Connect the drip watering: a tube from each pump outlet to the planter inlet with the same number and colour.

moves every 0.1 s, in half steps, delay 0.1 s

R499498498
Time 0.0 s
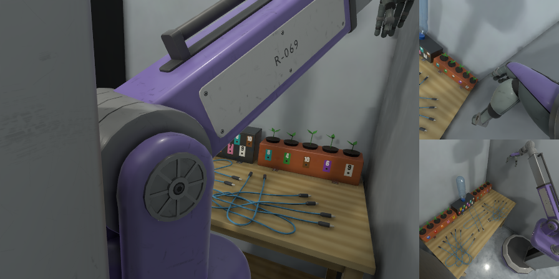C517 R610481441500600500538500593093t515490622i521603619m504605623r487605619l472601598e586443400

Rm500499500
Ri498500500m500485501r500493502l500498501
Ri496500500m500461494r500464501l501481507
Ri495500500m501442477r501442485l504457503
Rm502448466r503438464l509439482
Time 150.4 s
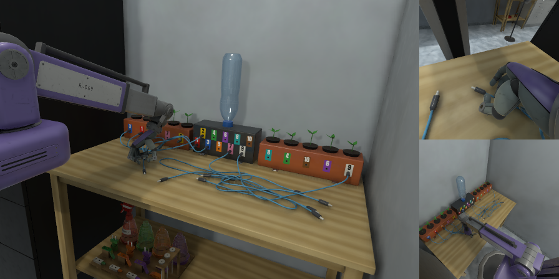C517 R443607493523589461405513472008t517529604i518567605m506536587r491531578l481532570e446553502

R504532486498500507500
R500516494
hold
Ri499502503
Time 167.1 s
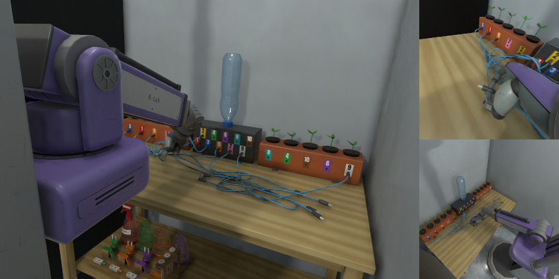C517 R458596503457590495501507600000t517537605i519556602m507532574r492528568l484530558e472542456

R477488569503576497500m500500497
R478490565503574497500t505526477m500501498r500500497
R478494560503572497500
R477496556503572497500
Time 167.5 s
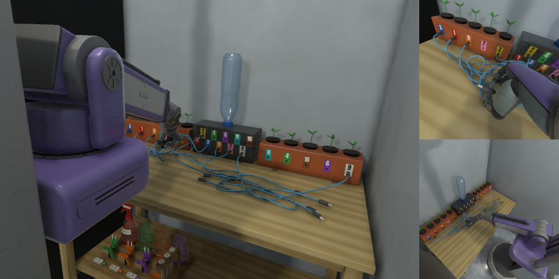C517 R454594518461591516550506586000t517537605i519557603m507532571r492529565l483531557e455541461

R478498554501572497500
R478500554501572497500
R480502553501576497500
R480504553501578497500t504526478i506478481m500500499r500500498
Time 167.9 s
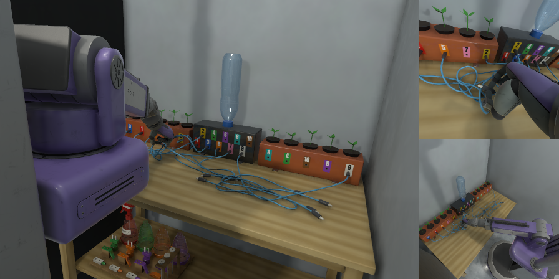C517 R449595529474591533585505553000t517537605i519557603m507532571r492529565l483531556e438542473

R482504553501580496500
R483508554501578496500
R484514558499578496500
R488522565499578498500
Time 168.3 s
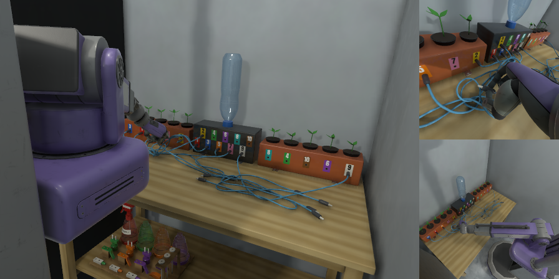C517 R446596540496591541600503503000t516537605i519557603m507532570r492528565l483531556e422545494

R495526571497574499500
R503526564497552499500
R508522550498528501500
R509514527500512500500
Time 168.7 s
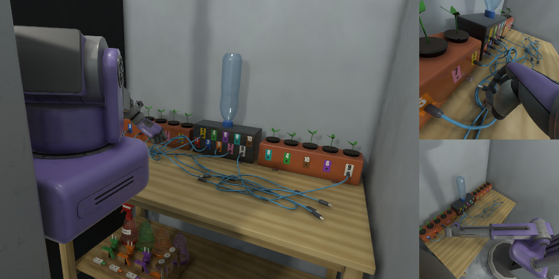C517 R446601553514591538592502461000t516537605i519557603m507532570r492528565l483531556e416550519

R505504509t505523482i505480485r500500498l501500500
Rt504519486i504484488m500499498r500500497l500500498
Rt503514490i503487492
Ri503488493m500500499l500500499
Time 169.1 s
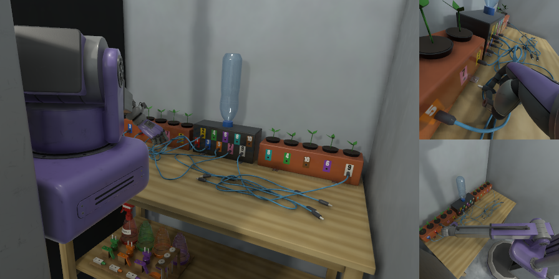C517 R447603555515591538591502458000t517537605i519557603m507532569r492528563l483531555e416551521

Rm500501501l500500502
R503498501
R509494514508496497500
R517492530513494494500
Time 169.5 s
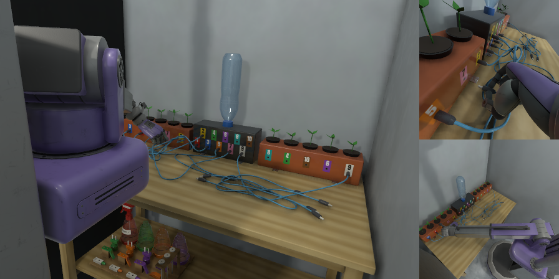C517 R447603556515591538591502458000t517537605i519557603m507532569r492528563l483531555e417551521

R517494532
R514496529
R510498518
R508498512
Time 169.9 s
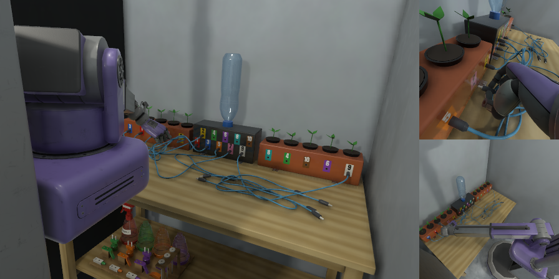C517 R450602562516589543592502461000t517537605i519557603m507532569r492528563l483531556e418552525

R508498510
R506496511
hold
R503498503t503517489i503485490r499501500
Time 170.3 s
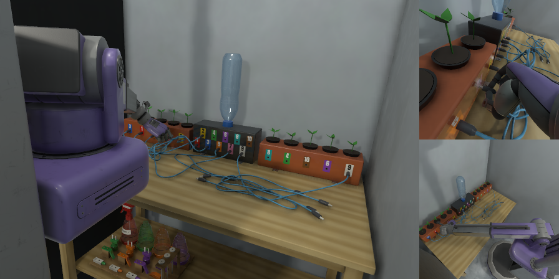C517 R451602564517589543592502461000t516537605i519557603m507532569r492528563l483531556e419552527

Rt504519487i504483488
Rt505521484i505481486
Rt506524482i505480484l501500501
Rt506527478i506477480
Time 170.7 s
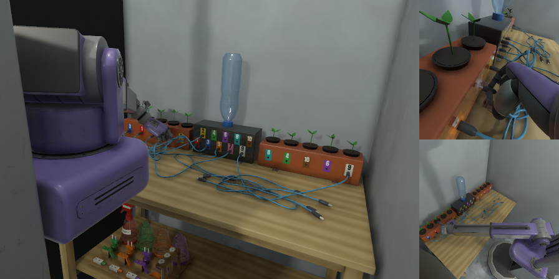C517 R451601564517589543592502461000t515537605i519557603m507532569r492529563l483531556e419552527

R502502506r500500499
hold
R503502508
R504502511
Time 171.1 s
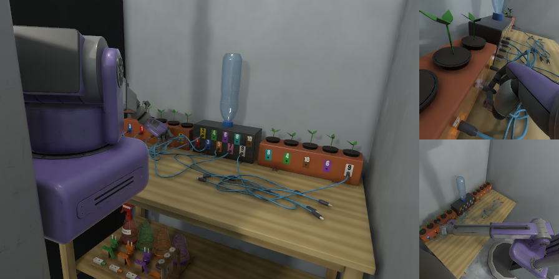C517 R451602565517589543592502460000t515537605i519557603m507532569r492529564l483531556e419552527

R505502515
R505502520
R506500523
R507502527
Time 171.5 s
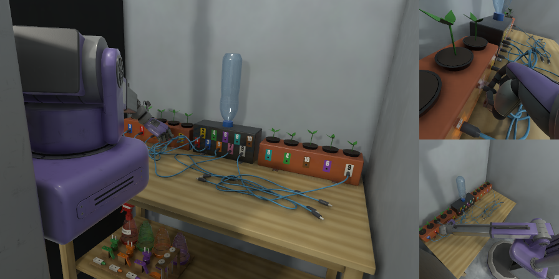C517 R452602566517589543592502460000t514538604i519557603m507532570r492529564l483531556e420552529

R508502529
R506504525
hold
hold
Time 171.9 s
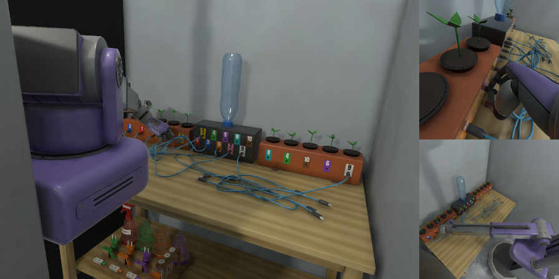C517 R452601568517589543591502460000t512539604i519558603m507533570r492529564l483531556e420552531

hold
R501502510t508522482i505478482m500500502r500500501l500500502
R496502501t507512492i503489492m500500506r499501504l501500506
R496502499t505496499i500503500m499502513r499501506l500500511
R496502499t504491502i498509502m500502509r499502511l500501509
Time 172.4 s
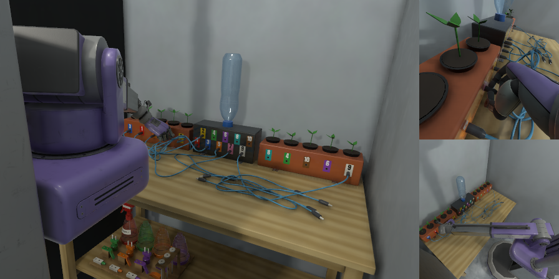C517 R452602568517588544592502460000t515538603i519559603m507533576r492530568l483531561e420552530

Rt503489503i499510503l500501505
R498498494t502491503i499509503m500501503r500500505l500501502
R499480477500496500500t501497499i500504501m500501503r500501503l500501502
R499460458501488502500t500500498i499500500m499502506l500501505
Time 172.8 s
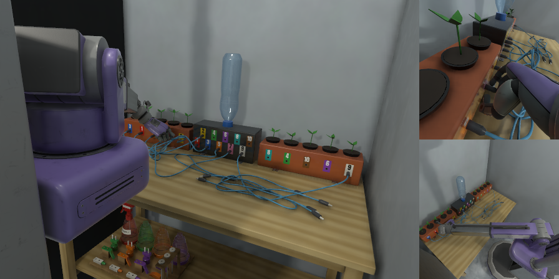C517 R451601567516589543592502461010t518527606i518569606m507535582r491531577l482532566e419551528

R509448434501474502500i500498499
R522446415500460500500
R532452409500452500500
R538462413500450500500i500499500
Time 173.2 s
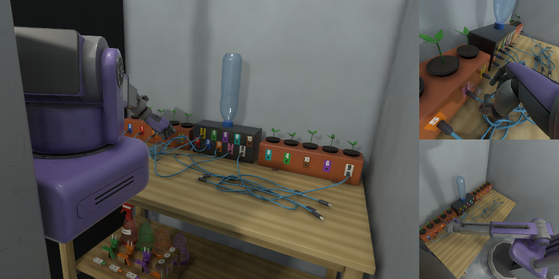C517 R454591552505589546599503485009t518528604i518568605m506536587r491532579l482532570e426542505

R543474422500450500500
R545480426500448500500
R548484429498448501500
R550486430498448501500
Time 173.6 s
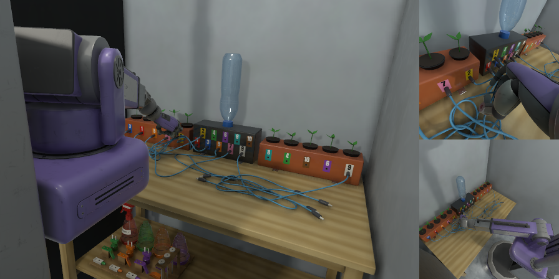C517 R462587537488589544598503520009t518528604i518567605m506536587r491532579l482532570e441537482

R552490434500450500500
R555492437500450500500
R560496440498450501500
R562500441498448501500
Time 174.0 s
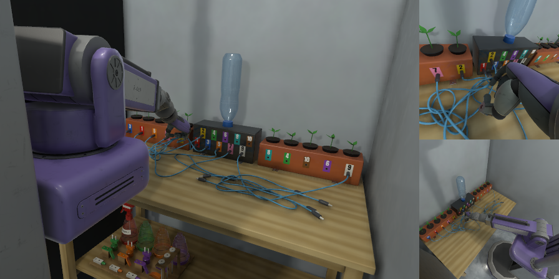C517 R472586524474589537585504552009t518528604i518567605m506536587r491532579l482532570e458535465

R567504442500448500500
R570506445500448500500
R572510444499448498500
R574512443499448498500
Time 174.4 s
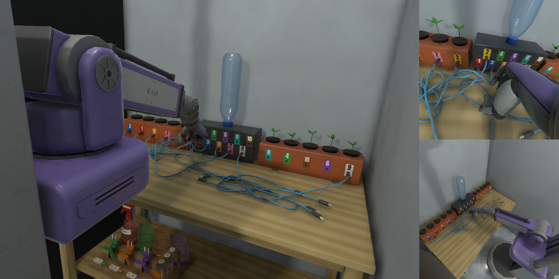C517 R485587513463589525562504578009t518528604i518567605m506536587r491532579l482532570e479536454

R571516442502448499500
R571518440500446500500
R572520438500446500500
R569522436499448498500
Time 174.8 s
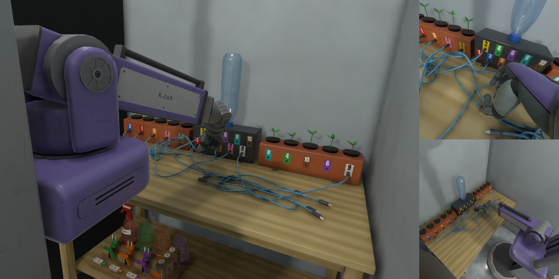C517 R499591501457589511531503595009t518528604i518567605m506536587r491532579l482532570e501540449

R567532435499448498500
R561538437499450498500
R541540452500462500500
R519538470498476501500
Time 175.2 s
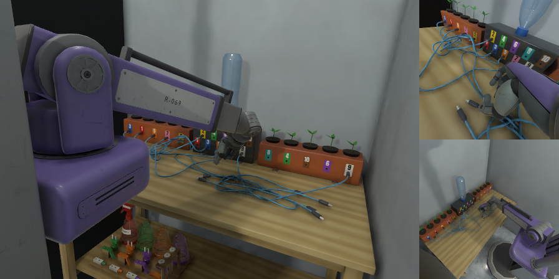C517 R511598489456590498500502600009t518528604i518567605m506536587r491532579l482532570e519546445

R504526486497488499500
hold
hold
hold
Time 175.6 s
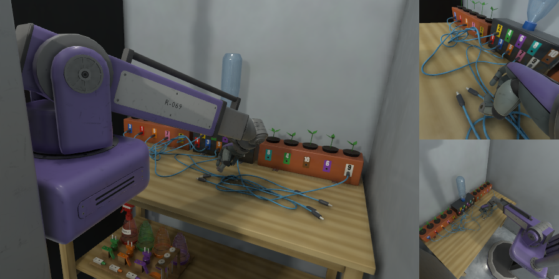C517 R511601487456590495495503600009t518528604i518567605m506536587r491532579l482532570e521549445

R484510497500504500500
R469522496500506500500
R459540493500508500500
R462548494500508500500
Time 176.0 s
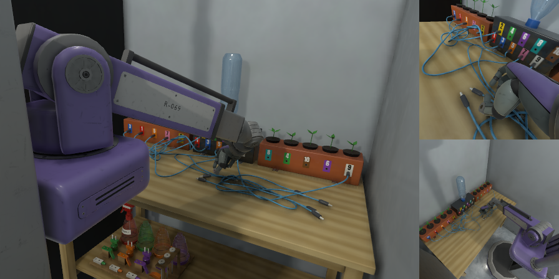C517 R507606486456590496498503600009t518528604i518567605m506536587r491532579l482532570e516552444

R473544496500506500500
R487530498
R497516499
hold
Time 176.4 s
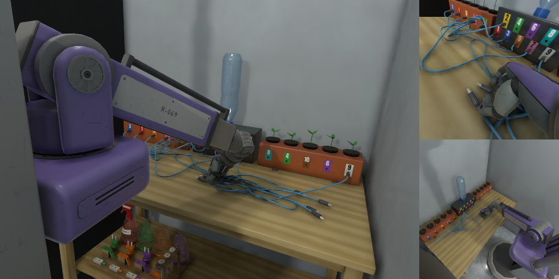C517 R503612486456590498501503600009t518528604i518567604m506536587r491532579l482532570e512557443

Rt500501500r500499499
hold
Ri499501502
hold
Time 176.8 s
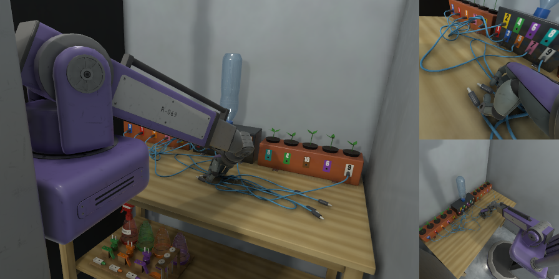C517 R503612486456590498501503600008t518528604i518566604m506536587r491531578l482532570e512557443

hold
Rt500502500
Rt500505500i500497501
hold
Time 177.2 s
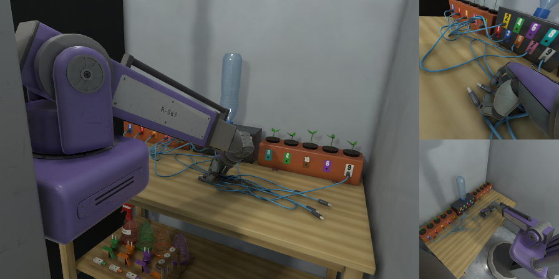C517 R503612486456590498501503600007t518529604i518566604m506536587r491531578l482532570e512557443

Ri500497501
Ri500496501
Ri500496500
Rt499503500i500496500
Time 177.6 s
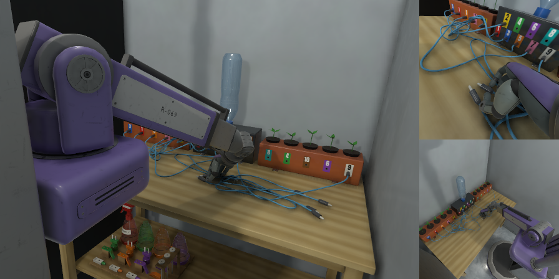C517 R503612486456590498501503600002t519532604i519561604m506536587r491531578l482532570e512557443

Rt499504500i501496500
Rt499504500i501496500
Rt499503499i500498499
Rt500514493i502488492m500499497r500499497l501499498
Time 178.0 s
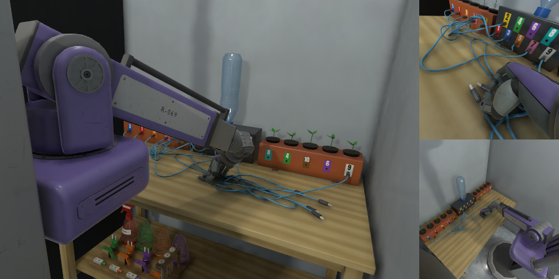C517 R503612486456590497501503600000t519533604i519558604m506536587r491531578l482532570e512557443

Rt502524485i505480484m501498496r500499496l501499496
Rt503527481i506477480m501498496r500499496l502499496
R503482501500504500500m500498496r500499496l502499496
R509452501500510500500t503527481m500498496r500499496l502500496
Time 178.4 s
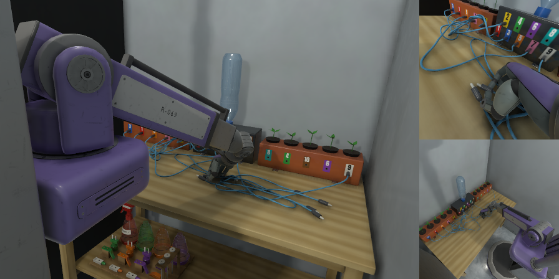C517 R503611486457590498501503600000t519535604i519556603m507534582r491530575l483531566e512556443

R522434503500524500500t503526481m500498496r500499496l501499496
R535436503500540500500t502522485i504481485m500499496r500499496l501499496
R542452505502548499500t502518488i504485489m500499496r500499496l500499496
R544466506502550499500t501515490i503486491m500499496r500499496
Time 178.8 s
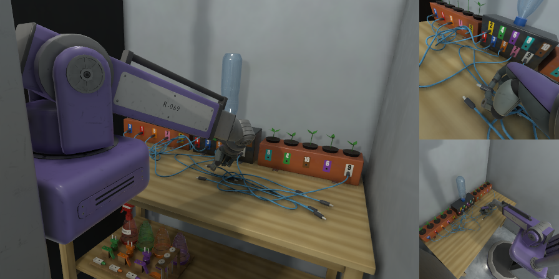C517 R509600487457590508524503597000t518536605i519557604m507532578r492529571l484530560e510546439

R544476506500550500500t502518487i504483487m500499496r500499496l500500498
R542482507500552500500t503521485i505481485m500499496r500499496l500501498
R542486507499552498500t503523483i505479482r500500496
R542488507499550498500t504525480i506478479m500500497
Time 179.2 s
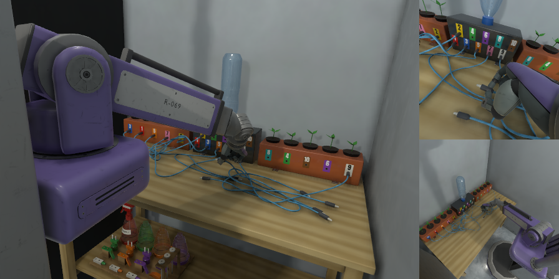C517 R518596489462590522556504583000t518536605i519557604m507531573r492528567l483531557e507543437

R542492507499550498500t504526479i506477478r500500497
R542494505499550498500m500501498r500500497
R542496505499550498500i506477479m500501498
R542496507499552498500
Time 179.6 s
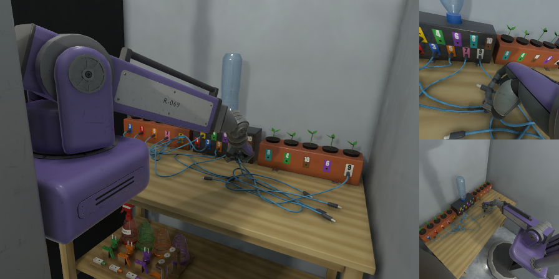C517 R527595491472590532581504559000t517536605i519557603m507532570r492528565l483531556e504542438

R542498507499552498500
R542500507499552498500
R542502507499552498500
R542504507497552499500
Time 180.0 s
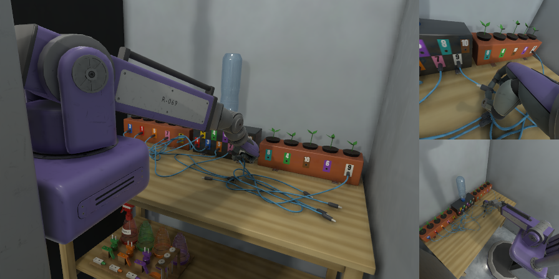C517 R536595493486591540596503527000t518537605i519557603m507532570r492528565l483531556e502542444

R542506507497550499500
R545506508499552498500
R546506512499552498500
R547510514500552500500
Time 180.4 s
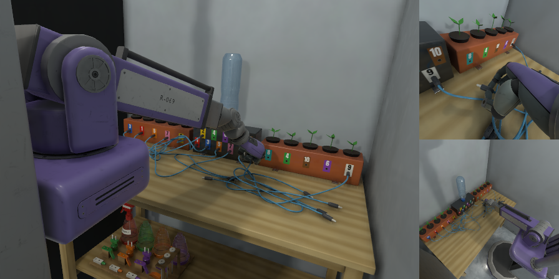C517 R545596495500591541600503493000t518537605i519557603m507532570r492528565l483531556e503543454

R550516523500550500500
R554524535500550500500
R547526539497538499500
R534524537497522499500
